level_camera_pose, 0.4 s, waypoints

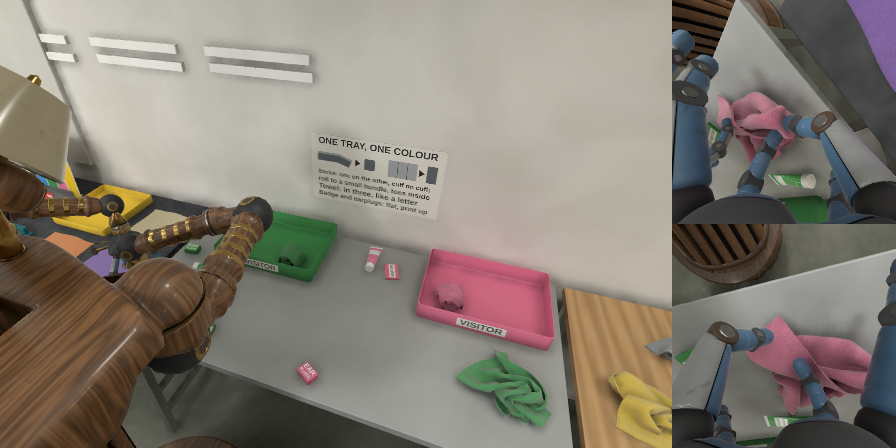R -630 1050 919, 0 100 0, -20 0 98, 46, tips 0 -33 179, 146 0 158, 0 33 179, -146 0 157. L -736 1029 1062, 21 93 -31, -91 30 29, 6, tips 0 11 177, 115 0 177, -1 -15 179, -128 0 172. Base. Camera 1908, 0 60 80, 100 1 0
R342763480500600500480500598046t500500500i500500500m500500500r500500500 L316757516521593469409530529006t500500500i500500500m500500500r500500500 B500500500

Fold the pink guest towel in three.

R342763479500600500480500598046t500500501i501500500m500501500 L316757516521593471409530530000t500487492m501523485r499500500 B500499500
